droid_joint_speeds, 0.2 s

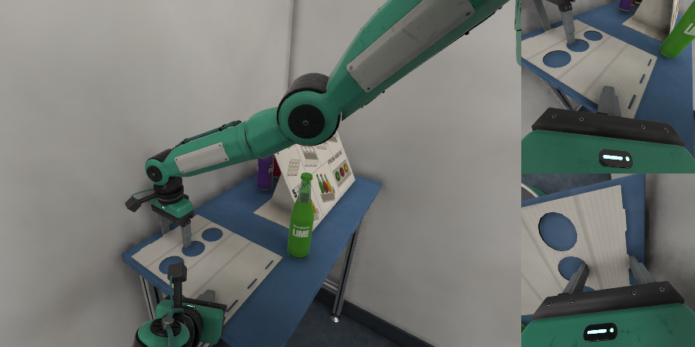R joints 41 -4 -20 25 11 -65 104, 665 -144 832, 0 0 -100, 100 -1 0, 77. L joints 4 10 -42 70 -100 26 -82, 454 -51 837, 36 -78 -51, -91 -41 0, 0. Torso joints 945. Base. Camera 161 213 1322, 49 -74 -45, -83 -56 3

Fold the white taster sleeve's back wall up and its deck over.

[0.00, 0.00, 0.00, 0.00, 0.00, 0.00, 0.00, 0.38, 0.00, 0.00, 0.00, 0.00, 0.00, 0.00, 0.00, 1.00, 0.000, 0.000, 0.000, 0.00]
